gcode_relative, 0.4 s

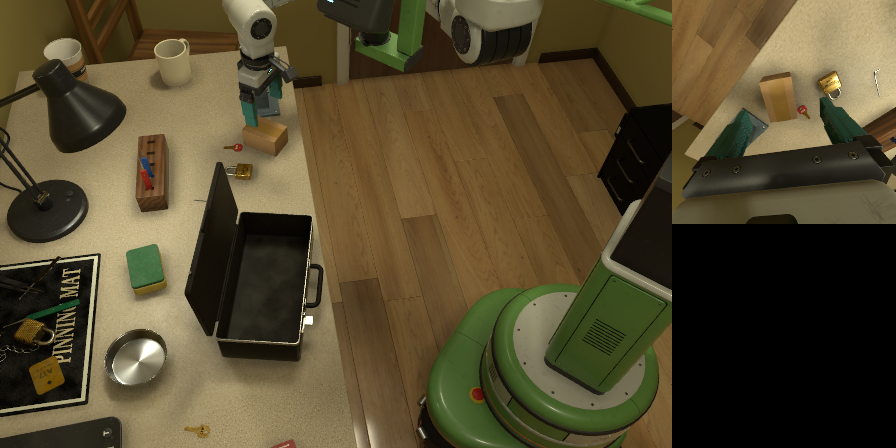R 757 137 933, 0 0 -100, -15 99 0, 94. Camera 9 896 1876, 36 -49 -79, -81 -59 0

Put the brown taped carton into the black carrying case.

G91 G1 X12.7 Y-8.5 Z-32.9
